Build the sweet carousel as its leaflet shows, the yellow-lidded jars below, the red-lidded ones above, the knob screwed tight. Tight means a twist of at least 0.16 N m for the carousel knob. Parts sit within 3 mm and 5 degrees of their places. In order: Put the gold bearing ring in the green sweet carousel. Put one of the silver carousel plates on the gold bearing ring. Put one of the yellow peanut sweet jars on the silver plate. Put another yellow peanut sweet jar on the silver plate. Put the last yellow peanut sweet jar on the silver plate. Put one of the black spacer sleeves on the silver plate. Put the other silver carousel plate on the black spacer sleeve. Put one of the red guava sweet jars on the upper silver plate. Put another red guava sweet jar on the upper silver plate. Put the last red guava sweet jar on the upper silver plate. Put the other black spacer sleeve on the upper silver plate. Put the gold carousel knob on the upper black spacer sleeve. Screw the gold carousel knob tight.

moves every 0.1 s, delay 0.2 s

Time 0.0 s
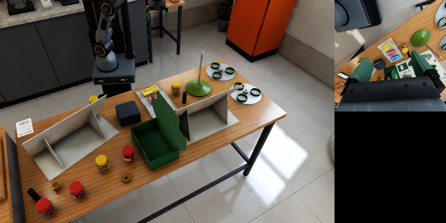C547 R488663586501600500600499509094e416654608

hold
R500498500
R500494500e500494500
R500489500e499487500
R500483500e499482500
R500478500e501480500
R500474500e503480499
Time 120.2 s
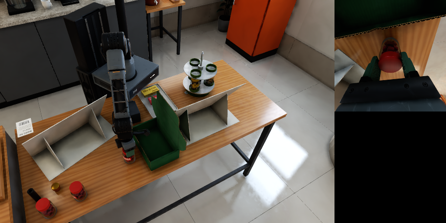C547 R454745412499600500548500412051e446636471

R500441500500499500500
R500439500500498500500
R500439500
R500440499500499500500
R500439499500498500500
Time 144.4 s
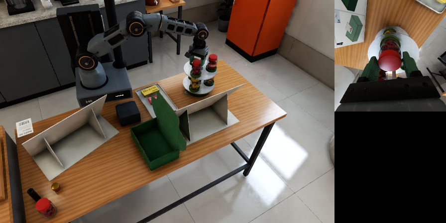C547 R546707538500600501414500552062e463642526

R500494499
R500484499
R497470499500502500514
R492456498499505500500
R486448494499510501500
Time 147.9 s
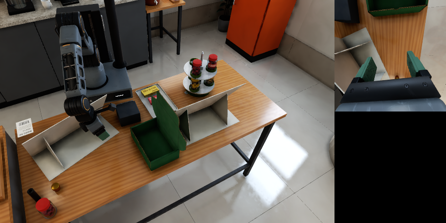C547 R428707407524596516552501415076e405617474

R462523455500534498500
R461523455499534498500
R461523455499534498500
R461524455498534498500
R461524454498534498500
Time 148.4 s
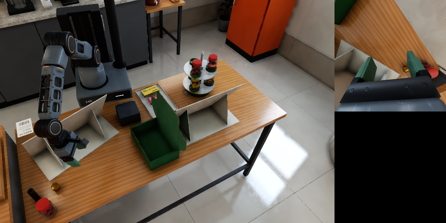C547 R407719383533594498490501400076e395629459

R460523454498534498500
R460523454497534498500
R462522457497532499500
R465520462498529499500
R472517469498524500500
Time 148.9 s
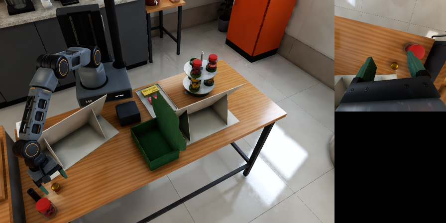C547 R386731358529592475433501426076e385647448

R480512478498517500500
R489507487498509500500
R495504494
R499501498499501500500
R500501500
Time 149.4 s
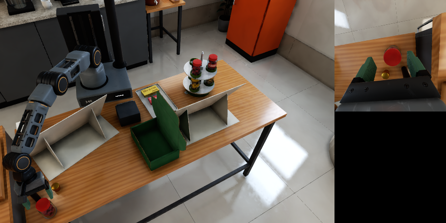C547 R375737346520592465413501451076e381665442

hold
hold
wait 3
R499507501
R498513502
R498518502
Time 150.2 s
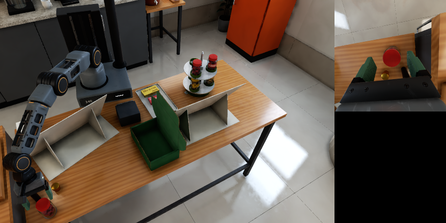C547 R375738345520591464412500452076e381666442

R499518501
R500515500
R500510500
R500506500
hold
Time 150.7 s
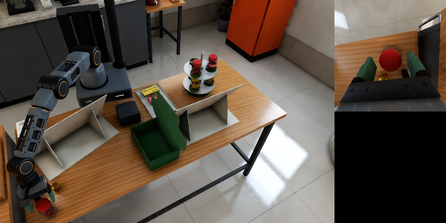C547 R374746346520591464412500452076e380670441

hold
R500499500500500501460
R500499500500500500460
R500500500500500500460
hold
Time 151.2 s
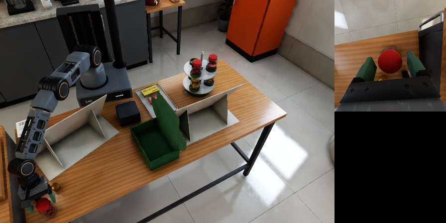C547 R374748346520591464412500452076e380671441

R500500500500500500460
R500500500500500500460
R500500500500500500460
R500500500500500500490
R500500500500500500490
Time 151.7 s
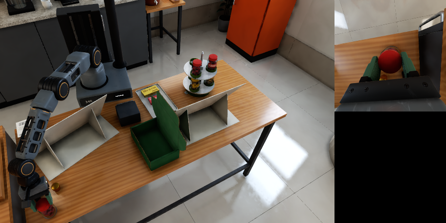C547 R374748346519591464412500452051e380671441

R500500500500500500490
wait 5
R500488500
R500475501
R501457502500499500500
R502445504500497500500
R503439506500496500500
R505439510500495500500
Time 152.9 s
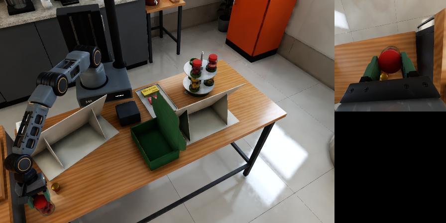C547 R374741346519591465412500452051e380664442

R511441517500493500500
R518446524500492500500
R524454532500491500500
R528464537501490500500
R531475541501489499500
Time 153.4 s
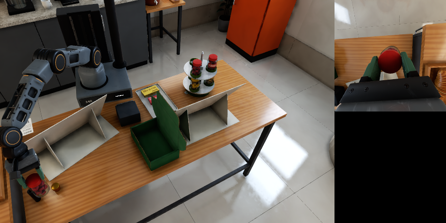C547 R379706354523591466418499442051e383640452

R533483544501489499500
R535489546500489500500
R537492548500489500500
R539493550501489500500
R538493550501488500500
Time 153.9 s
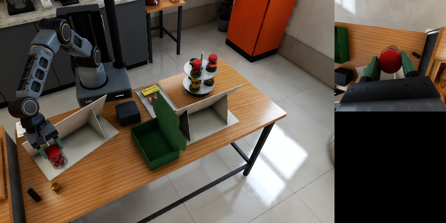C547 R396693377529591472431499427051e391619471

R538493551501488499500
R539494551501488499500
R539494550500488500500
R538493550500488500500
R538493551501488500500
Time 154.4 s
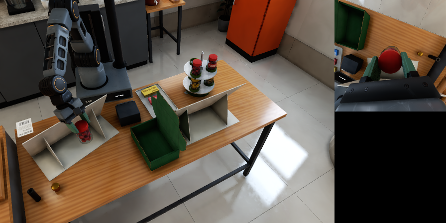C547 R417689405535591479449500414051e397608492

R538493551501488500500
R538494550501488499500
R538494550500488499500
R538493550500488500500
R538493551501489500500
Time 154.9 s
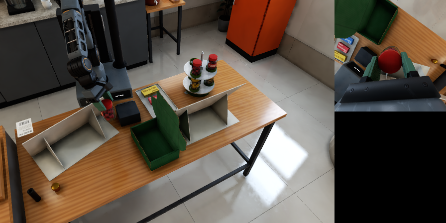C547 R438686433538592487469500405051e397604513

R538493550501489499500
R538493550500488499500
R538493550500488499500
R538493550501488500500
R538493550501488500500
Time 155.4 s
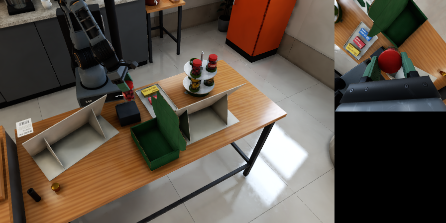C547 R457682458540592495488499401051e390604525

R538492550501488499500
R538492550501488499500
R538493550500488499500
R539493550500488499500
R539492551501488500500
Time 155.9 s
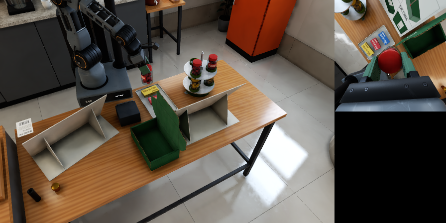C547 R479678489540592505512500401051e387604522

R538493551501489500500
R538493551501489499500
R538493550501488499500
R539493551501488500500
R539493551501488499500
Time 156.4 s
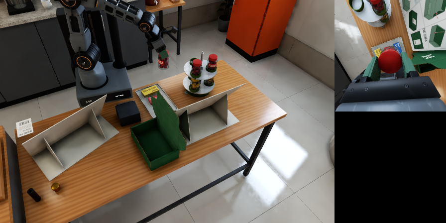C547 R500675517538592513533500406051e400604517

R538493551500488499500
R538493551500489499500
R539494550501489500500
R539499548501488500500
R538508545501488499500
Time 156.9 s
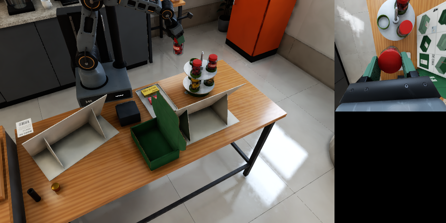C547 R520671545534592521553500415051e421608521

R537522538501488499500
R535535529500489499500
R528547515500491500500
R519551503501494500500
R511541497501496499500
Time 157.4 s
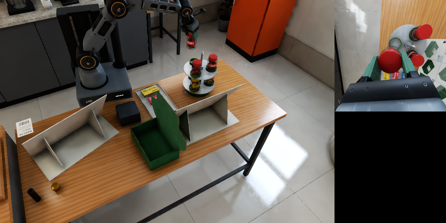C547 R540680567528592528570500429051e445622530

R505528495
R502514497
hold
hold
hold
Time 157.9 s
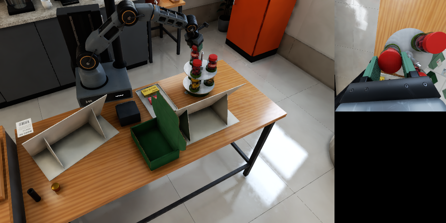C547 R546699567527591531575500434051e454630531

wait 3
R500505500
R501511501
R500513501
R499511500
R499509500
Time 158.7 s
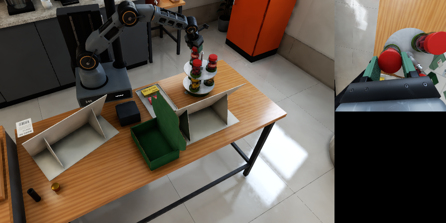C547 R547702567527591531575500434051e454631532

R500508500
R500505500499499500500
hold
R499498500500500500500
hold
